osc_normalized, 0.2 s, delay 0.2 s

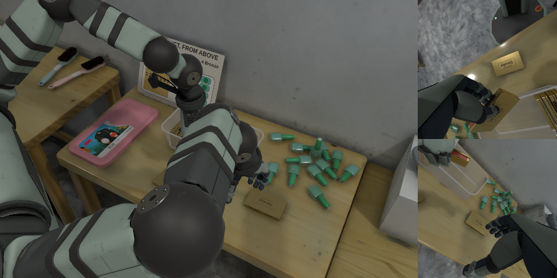R 485 -181 163, -25 -5 -97, 93 27 -25, 72, tips 12 -3 104, 17 81 105, 3 82 105, -11 82 102. L 492 25 163, 44 43 -79, 43 67 61, 7, tips 12 -30 104, 18 -49 105, 3 -49 105, -11 -49 103. Base. Camera 180 -550 795, 37 60 -71, 85 -53 -1

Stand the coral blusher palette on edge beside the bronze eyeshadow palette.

[0.003, -0.039, -0.005, 0.031, -0.120, 0.044, -0.80, 0.000, 0.000, 0.000, 0.000, 0.000, 0.000, 0.000, 0.000, 0.000, 0.000, 0.000, 0.000, 0.050, 0.053, -0.009, -0.040, 0.036, 0.217, 1.00, 0.006, -0.007, -0.006, 0.000, 0.006, -0.006, 0.000, 0.000, 0.000, 0.000, 0.000, 0.000, 0.000, 0.000, 0.000]
